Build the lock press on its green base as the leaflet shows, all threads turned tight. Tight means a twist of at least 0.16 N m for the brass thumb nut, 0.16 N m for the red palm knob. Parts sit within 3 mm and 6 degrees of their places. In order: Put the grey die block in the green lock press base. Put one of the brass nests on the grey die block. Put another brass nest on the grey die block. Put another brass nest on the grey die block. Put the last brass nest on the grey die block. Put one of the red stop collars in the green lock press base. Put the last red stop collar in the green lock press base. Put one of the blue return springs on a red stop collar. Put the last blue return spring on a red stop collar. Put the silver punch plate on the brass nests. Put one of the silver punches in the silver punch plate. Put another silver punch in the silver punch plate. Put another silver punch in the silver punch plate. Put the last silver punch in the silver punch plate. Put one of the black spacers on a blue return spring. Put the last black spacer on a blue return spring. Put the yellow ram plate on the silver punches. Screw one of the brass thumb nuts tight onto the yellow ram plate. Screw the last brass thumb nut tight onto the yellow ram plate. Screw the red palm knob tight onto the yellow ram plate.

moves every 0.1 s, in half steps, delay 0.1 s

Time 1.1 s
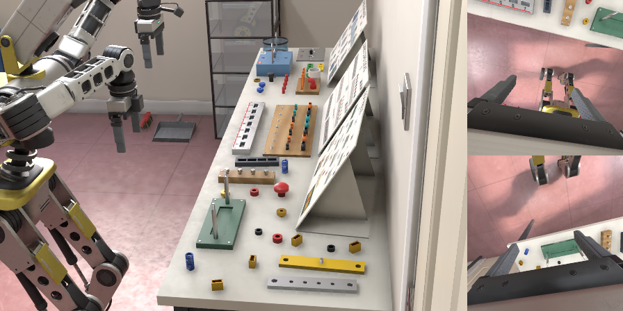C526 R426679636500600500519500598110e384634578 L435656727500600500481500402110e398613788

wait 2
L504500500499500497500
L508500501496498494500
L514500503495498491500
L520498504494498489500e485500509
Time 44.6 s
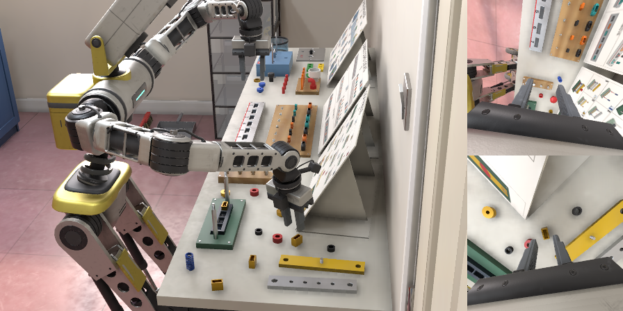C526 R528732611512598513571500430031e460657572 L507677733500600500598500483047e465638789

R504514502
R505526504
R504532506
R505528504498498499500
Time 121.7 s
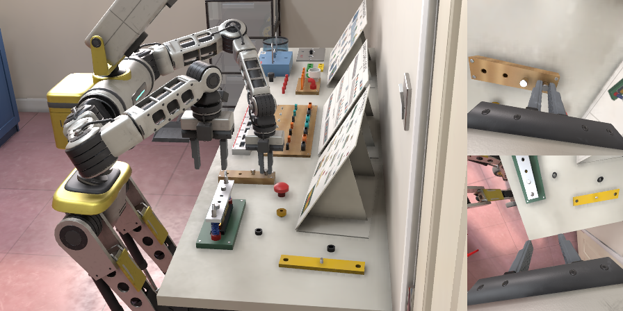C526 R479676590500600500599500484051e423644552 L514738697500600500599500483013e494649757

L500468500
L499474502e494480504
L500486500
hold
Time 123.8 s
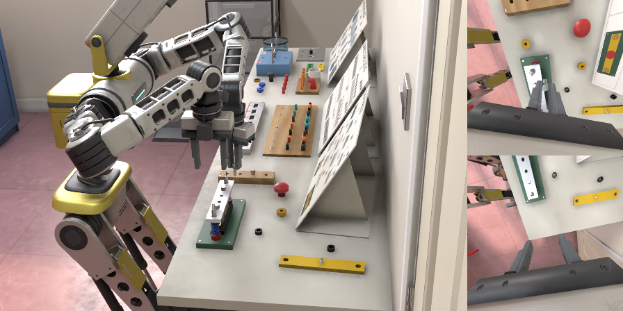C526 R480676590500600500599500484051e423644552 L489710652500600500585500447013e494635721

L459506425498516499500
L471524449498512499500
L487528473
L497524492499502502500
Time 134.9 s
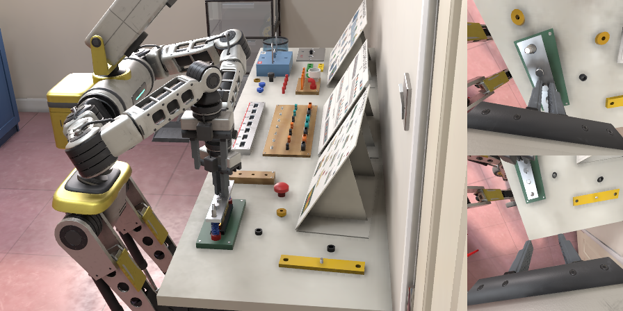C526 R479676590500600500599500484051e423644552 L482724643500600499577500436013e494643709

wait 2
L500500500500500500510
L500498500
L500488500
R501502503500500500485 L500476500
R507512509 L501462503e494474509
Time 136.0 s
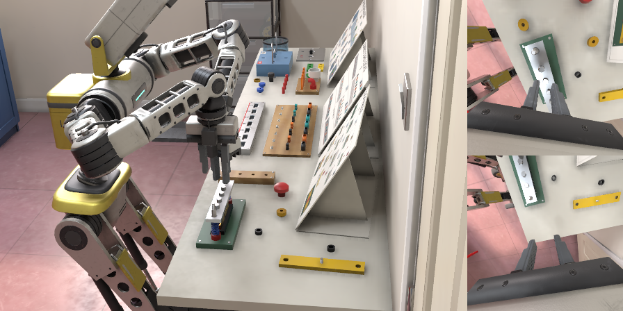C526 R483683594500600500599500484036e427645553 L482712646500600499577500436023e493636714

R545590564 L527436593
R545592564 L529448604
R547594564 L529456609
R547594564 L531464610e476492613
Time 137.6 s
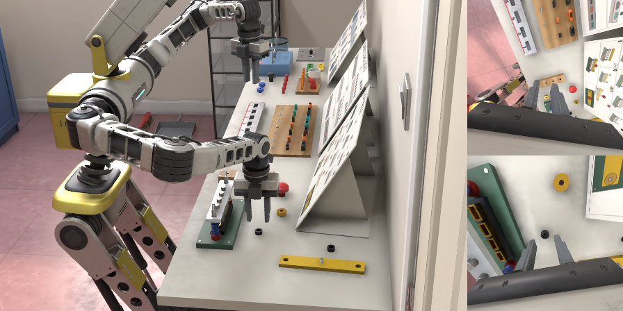C526 R506736626500600500599500483036e461662573 L506677731500600499577499436023e466640789

L502498505502500501500
hold
hold
hold
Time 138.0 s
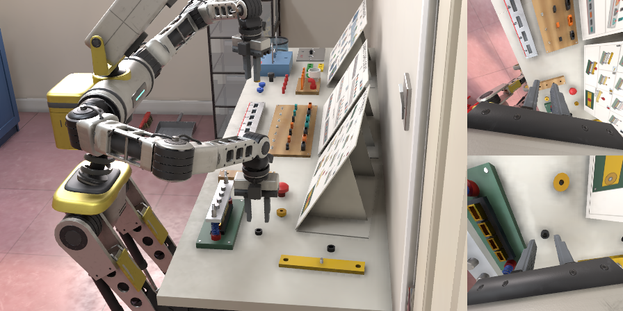C526 R506736626500600500599500483036e461661573 L507676733500600500577500436023e465639790

hold
R500518500
R499536502
R499542502
R500538500
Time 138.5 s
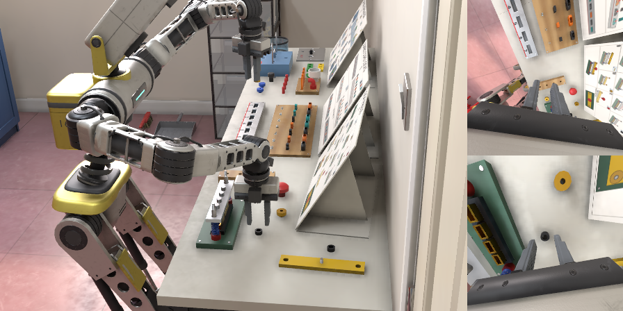C526 R505740626500600500599500483036e461663574 L507676733500600500577500436023e466639790

R500524500
R500510500
hold
R500502500
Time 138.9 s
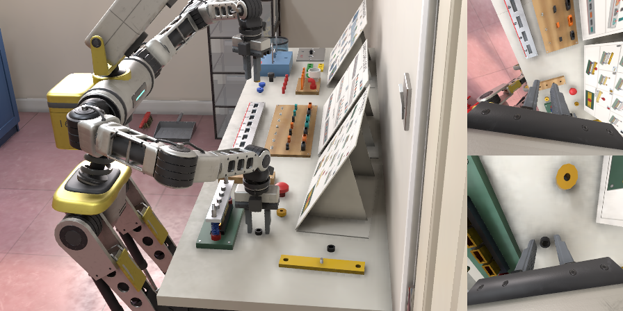C526 R505745626500600500599500483036e462666574 L507676733500600500577500436023e466639790

R500500500502500501464
R500500500
hold
hold
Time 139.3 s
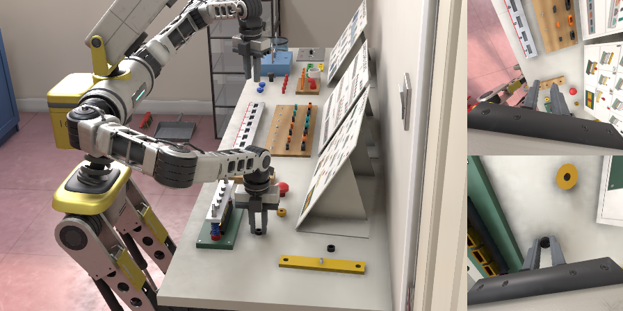C526 R506745626500600501598500483019e461666574 L507676733500600500577500436023e466639790

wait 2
R500488500
R499474502500498500500
R495458507500494500500
R490446515500488500500
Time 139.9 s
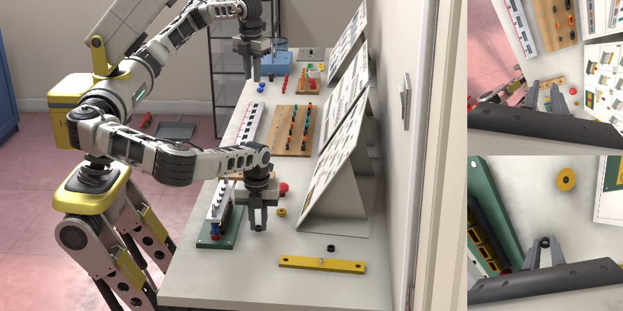C526 R505741627500600501599500484019e461665574 L507676733500600500577500436023e466639790

R478432539500478500500
R464420561500470500500
R454420576497466501500e519452527
R449424583499462502500
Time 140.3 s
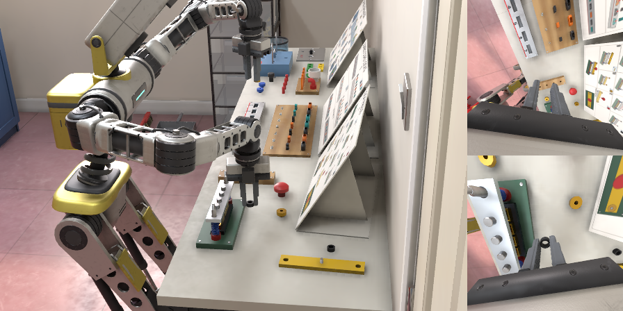C526 R499726637500600501600500502019e462658575 L507676733500600500577500436023e466639790

R449430583499462502500 L500500500
R452436582500466500500
R458452571500474500500
R467472556500482500500
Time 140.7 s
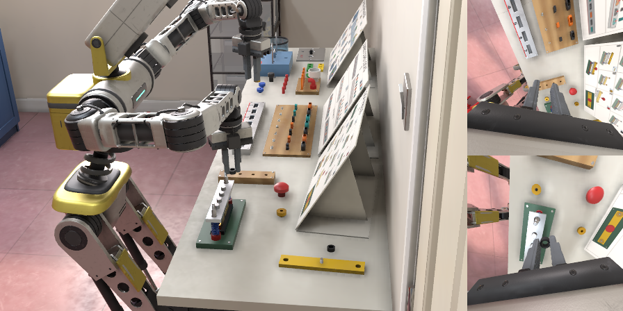C526 R489711654500600500596500528019e467649584 L507676733500600500577500436023e466639789

R480496533502490501500
R493514512502496501500
R499520502
R500518500
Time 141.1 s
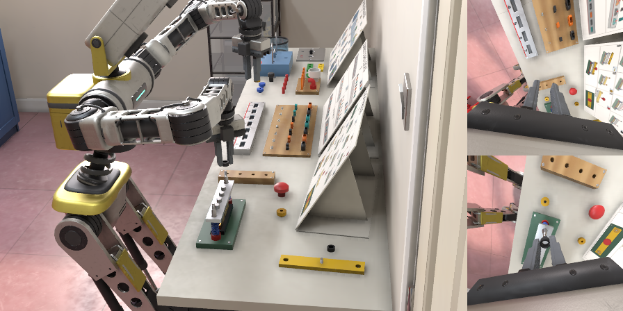C526 R485711660500600500594500535019e470648590 L507676733500600500577500436023e466639789

R500510500
R500504500
hold
hold
R500506500
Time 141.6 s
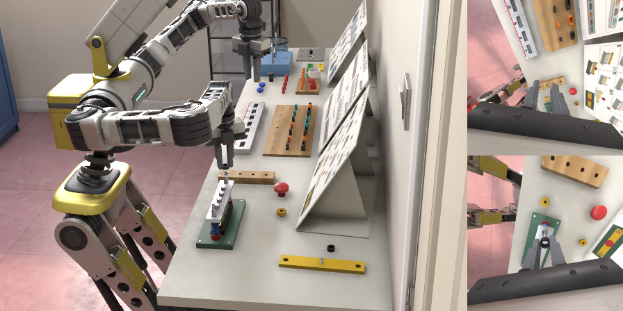C526 R485713660500600500594500535019e470649590 L507676733500600500577500436023e466639789

R498512499498500499500
R498518499
R500520500
R500520500
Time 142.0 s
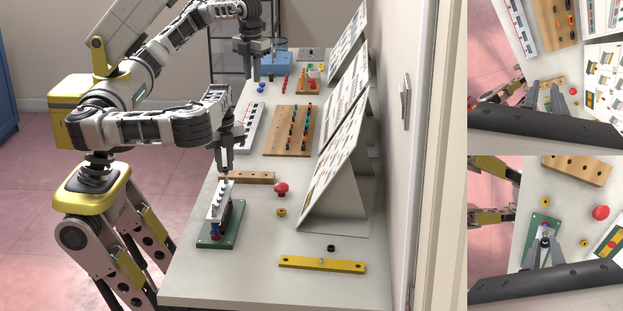C526 R485716660500600499594500535019e471650590 L507676733500600500577500436023e466639789

R500520500
R500518500
R500516500
R500518500
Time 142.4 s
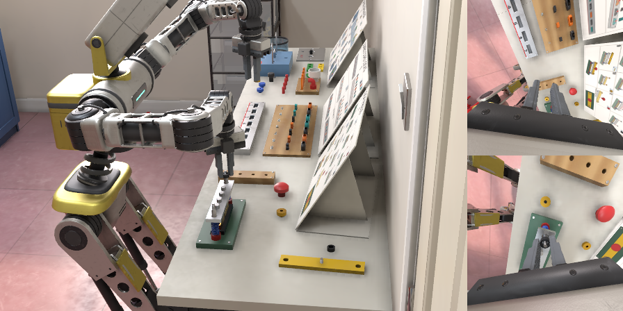C526 R485720660500600499594500535019e471653590 L507676733500600500577500436023e466639789

R500522500
R500518500
R500512500
R500506500
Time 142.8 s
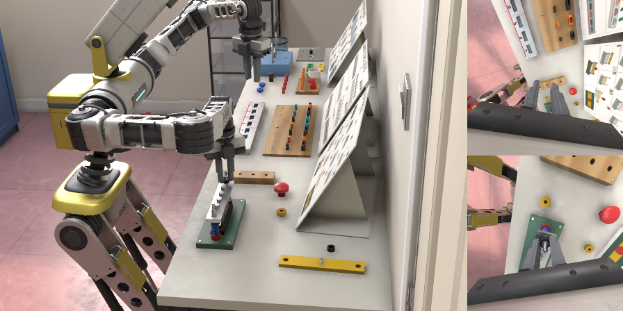C526 R485724660500600499594500535019e472655591 L507676733500600500577500436023e466639789

hold
hold
R500500500500500500512
R500498500
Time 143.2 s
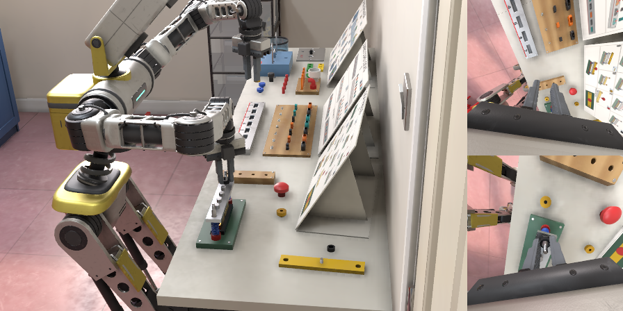C526 R485724660500600500594500535021e472655591 L507676733500600500577500436023e466639789

R500484500
R500468500
R500456500e495470496
R501452498
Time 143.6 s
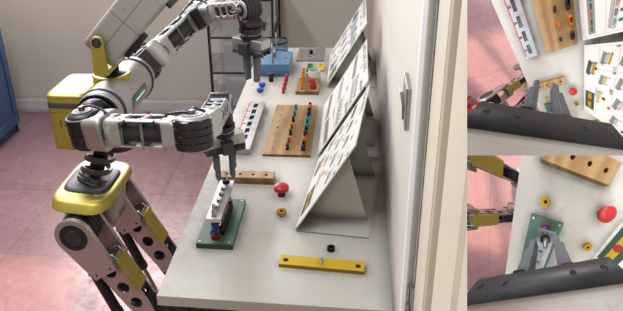C526 R485720660500600500594500535031e471654591 L507676733500600500577500436023e466639789

R508454490500508500500
R521460480502518501500
R546470456504530502500
R568482435504540502505
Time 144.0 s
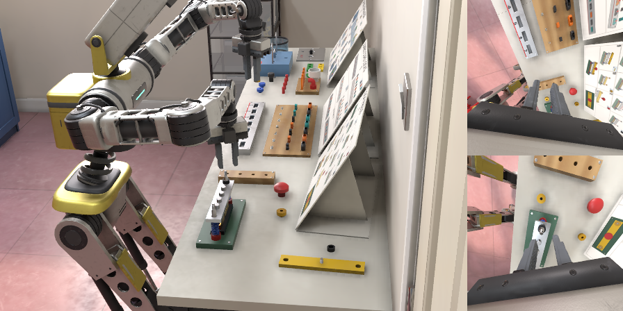C526 R488710657500600500597500526031e469648588 L507676733500600500577500436023e466639790

R581494423506550500500
R587504419506556500500
R588512417506560500500
R588514415507562499500
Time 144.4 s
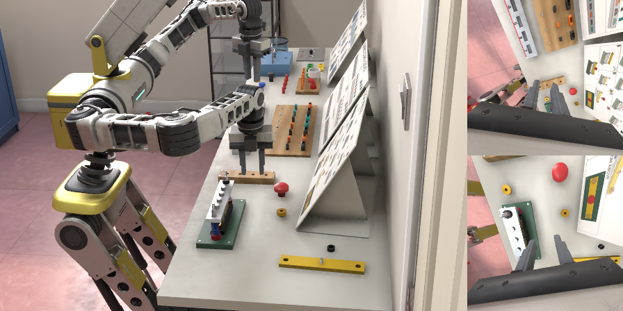C526 R506709640500600505599500487036e464650579 L507676733500600500577500436023e466639790

R590514416506564496500e492508488
R590516416504564495500
R589518418505562493500
R589526419505562493500
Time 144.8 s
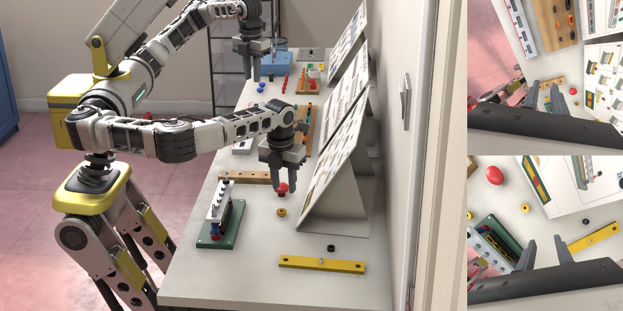C526 R525713622505599509582500443036e463653577 L507676733500600500577500436023e466639790

R587538423505558493500
R583550432502554494500
R568560450502546494500
R550564468500536494500
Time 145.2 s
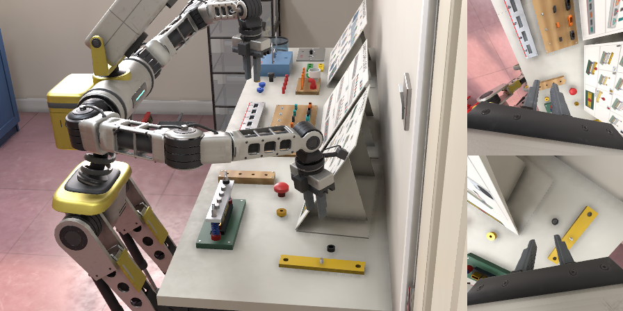C526 R544722606512599508551501414036e467659581 L507676733500600500577500436023e466639790

R532558485500524496500
R516546498499516497500
R505532504
R499522502
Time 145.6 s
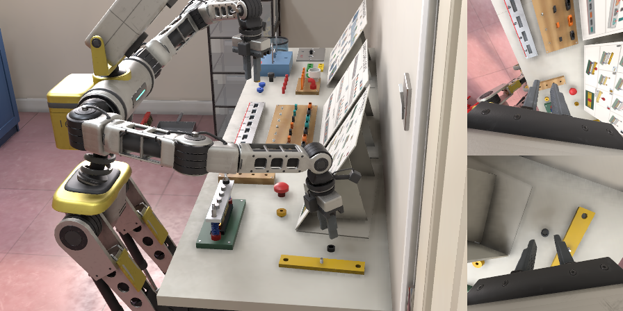C526 R549732602515599506536500407036e470666588 L507676733500600500577500436023e466639790

R497512501
hold
hold
R506518502
